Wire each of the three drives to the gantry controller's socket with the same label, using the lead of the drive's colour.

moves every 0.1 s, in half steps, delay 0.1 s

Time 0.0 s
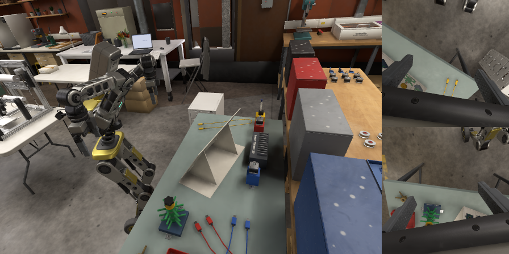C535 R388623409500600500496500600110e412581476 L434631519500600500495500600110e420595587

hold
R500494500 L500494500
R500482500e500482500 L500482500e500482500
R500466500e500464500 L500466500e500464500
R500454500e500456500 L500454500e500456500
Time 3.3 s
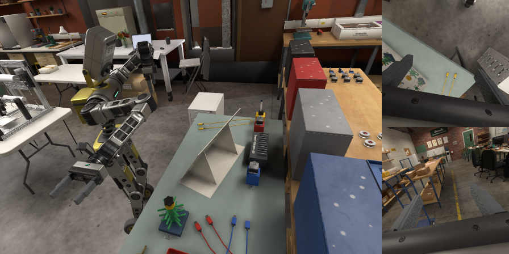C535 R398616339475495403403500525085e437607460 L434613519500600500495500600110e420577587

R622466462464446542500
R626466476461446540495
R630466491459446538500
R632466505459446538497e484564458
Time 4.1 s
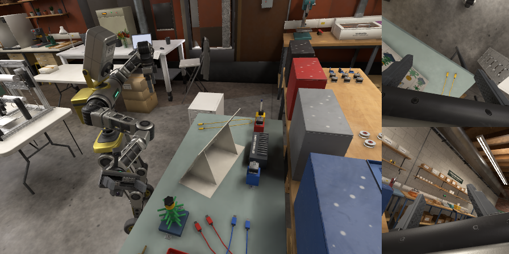C535 R453602337564454439427439470074e433633443 L435613519500600500495500600110e420577587

R613482579451452536500e478516463
R604486590448452534497
R595492599448454532500
R586498607448456532497
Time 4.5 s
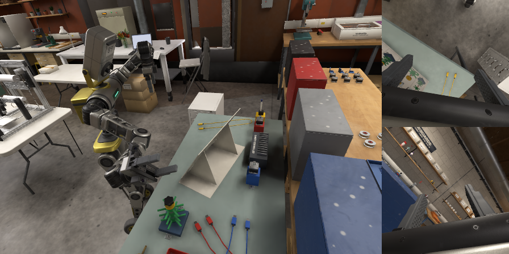C535 R478599355590460484457413477068e428638435 L434613519500600500495500600110e420577587

R573504613446456532500
R561512616444458530497
R550520618442458531500
R539526618442460531497
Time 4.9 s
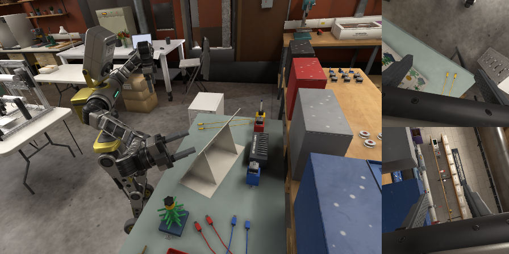C535 R493601380595485526483402506062e425638430 L434613519500600500495500600110e420577587

R527534613440462529500
R516540611439462527496
R505546604439464527500
R496552596437466527497e493512497
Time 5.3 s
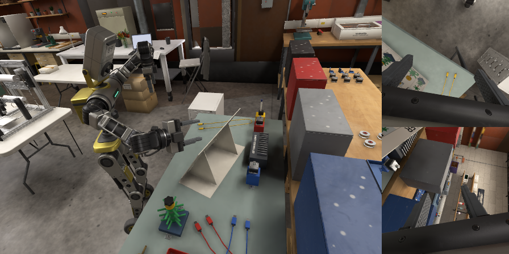C535 R498609405583524550497412547055e426637430 L434613519500600500495500600110e420577587

R484556585438468529500e478518475
R475560574438468529496e468514460
R467560563437468527500e465504455
R459556554437468527496e463492451
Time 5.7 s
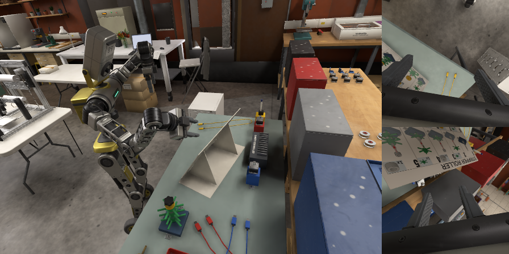C535 R494622423561565546497444583048e422640426 L434613519500600500495500600110e420577587

R450550544439468527500e464478451
R442538533441468527496e465464453
R439518525449470524500e467452456
R440502519460472518500e468442458
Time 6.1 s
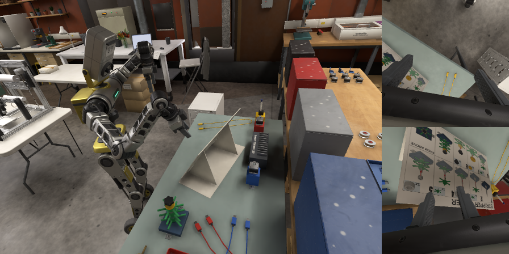C535 R483632432536591521482485597040e414636416 L435613519500600500495500600110e420577587

R453492513475478512500e471452468
R469488507487486506500e479464479
R484492504494492503500e491482491
R496496503498498500497e498496498
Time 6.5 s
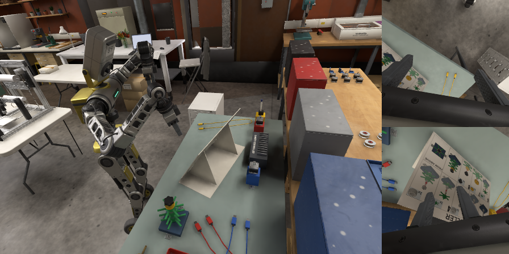C535 R474631434526596508469500595040e409626409 L434613519500600500495500600110e420577587

R500498502500500500497e498498498
Re500500500
hold
R502500500
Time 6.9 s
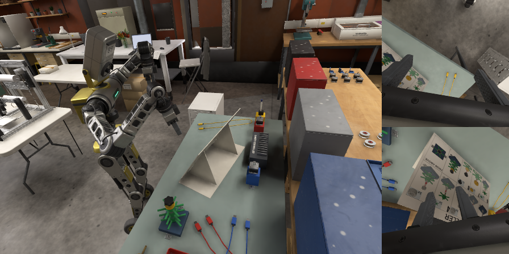C535 R473631434526596508469500595037e408625408 L434613519500600500495500600110e420577587

hold
hold
hold
B504500496
B514500486
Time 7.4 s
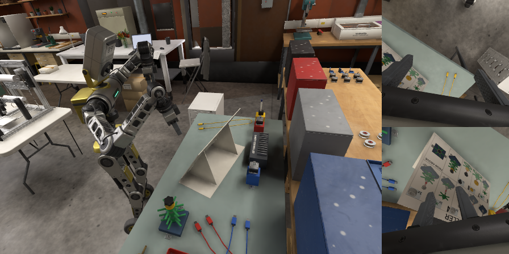C535 R474631434526596508469500595037e409625409 L434613519500600500495500600110e420577587

B529499472
R504504497 L506502497 B543498458
R503504495 B553498449
B557498444
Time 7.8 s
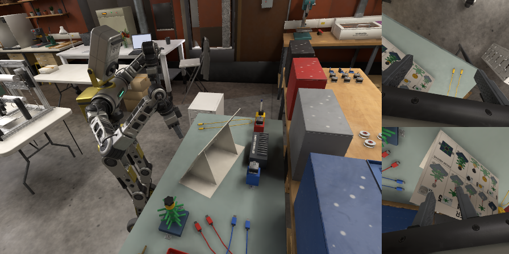C535 R477631425527596506477501597037e410625404 L445613512500600500503500600110e436577581

B557497444
B552497448
B543498457
B530499470
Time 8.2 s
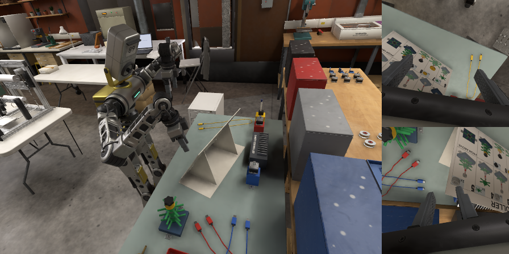C535 R484631403527596502493500600037e414625395 L467613495500600500520500598110e469577565

B515499485
R499496504 L497498505 B504500500
L496498503 B503500516
B509500531
